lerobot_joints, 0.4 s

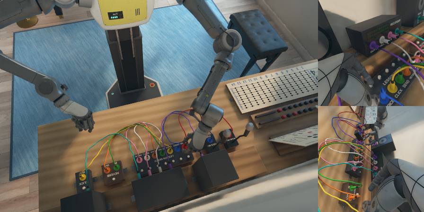R joints 45 84 -81 126 7 -22 33, 564 -296 250, 48 -14 -87, 43 90 9, 13, tips 15 30 134, 16 71 136, 7 47 80, -11 43 72. L joints 52 42 -69 79 76 -31 25, 725 137 117, -17 -37 -91, -92 40 0, 13, tips 15 -30 135, 16 -72 135, 7 -46 80, -11 -43 71. Torso joints 853. Base. Camera 947 -97 1074, -44 16 -88, 28 96 4
{"right_j1.pos": 44.9, "right_j2.pos": 84.3, "right_j3.pos": -80.5, "right_j4.pos": 126.0, "right_j5.pos": 6.9, "right_j6.pos": -22.2, "right_j7.pos": 33.3, "right_grip.pos": 13, "right_thumb_x.pos": 15.1, "right_thumb_y.pos": 29.7, "right_thumb_z.pos": 134.4, "right_index_x.pos": 16.3, "right_index_y.pos": 71.5, "right_index_z.pos": 135.6, "right_middle_x.pos": 6.8, "right_middle_y.pos": 46.7, "right_middle_z.pos": 80.2, "right_ring_x.pos": -11.1, "right_ring_y.pos": 43.3, "right_ring_z.pos": 71.6, "left_j1.pos": 52.3, "left_j2.pos": 42.3, "left_j3.pos": -69.0, "left_j4.pos": 78.6, "left_j5.pos": 76.1, "left_j6.pos": -30.6, "left_j7.pos": 25.3, "left_grip.pos": 13, "left_thumb_x.pos": 15.0, "left_thumb_y.pos": -29.5, "left_thumb_z.pos": 134.9, "left_index_x.pos": 16.4, "left_index_y.pos": -71.6, "left_index_z.pos": 135.2, "left_middle_x.pos": 7.0, "left_middle_y.pos": -46.4, "left_middle_z.pos": 79.8, "left_ring_x.pos": -10.9, "left_ring_y.pos": -43.3, "left_ring_z.pos": 71.2, "t1.pos": 853.1, "forward.pos": 0.0, "left.pos": 0.0, "turn_left.pos": 0.0}

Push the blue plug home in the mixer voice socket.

{"right_j1.pos": 44.9, "right_j2.pos": 84.3, "right_j3.pos": -80.6, "right_j4.pos": 126.0, "right_j5.pos": 6.9, "right_j6.pos": -22.2, "right_j7.pos": 33.3, "right_grip.pos": 13, "right_thumb_x.pos": 14.6, "right_thumb_y.pos": 29.5, "right_thumb_z.pos": 134.3, "right_index_x.pos": 15.9, "right_index_y.pos": 71.9, "right_index_z.pos": 135.4, "right_middle_x.pos": 7.1, "right_middle_y.pos": 46.8, "right_middle_z.pos": 80.3, "right_ring_x.pos": -11.1, "right_ring_y.pos": 43.2, "right_ring_z.pos": 71.7, "left_j1.pos": 51.3, "left_j2.pos": 40.6, "left_j3.pos": -69.4, "left_j4.pos": 78.8, "left_j5.pos": 71.8, "left_j6.pos": -29.9, "left_j7.pos": 28.8, "left_grip.pos": 13, "left_thumb_x.pos": 15.0, "left_thumb_y.pos": -29.6, "left_thumb_z.pos": 133.9, "left_index_x.pos": 16.3, "left_index_y.pos": -71.1, "left_index_z.pos": 135.2, "left_middle_x.pos": 6.8, "left_middle_y.pos": -46.8, "left_middle_z.pos": 79.5, "left_ring_x.pos": -11.0, "left_ring_y.pos": -44.1, "left_ring_z.pos": 70.7, "t1.pos": 853.1, "forward.pos": -0.1, "left.pos": 0.0, "turn_left.pos": 0.0}
